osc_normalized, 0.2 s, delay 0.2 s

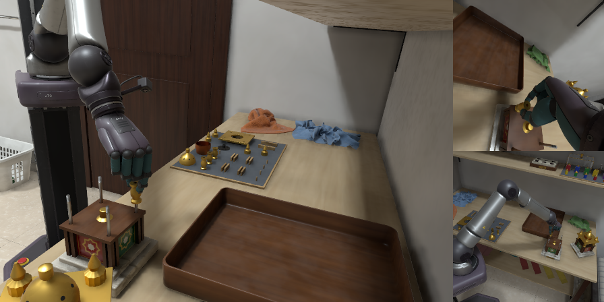R 709 57 170, 0 0 -100, 97 26 0, 7, tips 16 31 124, 16 61 125, 7 45 62, -10 43 56, -22 42 51. Camera 1263 -113 472, -77 52 -37, 54 84 8

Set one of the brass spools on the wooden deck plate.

[0.001, 0.000, -0.019, 0.000, 0.000, 0.000, 1.00, 0.000, 0.000, 0.000, 0.000, 0.000, 0.000, 0.000, 0.000, 0.000, 0.000, 0.000, 0.000, 0.000, 0.000, 0.000]
